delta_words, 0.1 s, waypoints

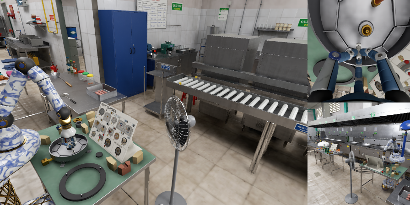R -528 791 929, 3 100 1, 81 -3 58, 6, tips 0 -11 145, 10 5 145, -9 5 146. Base. Camera 880, 1 44 90, 100 -3 0

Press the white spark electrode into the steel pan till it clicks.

R right 1 down 6 near 1 tipaway 0 open 25t500526482i467481469m533481469 B500500500
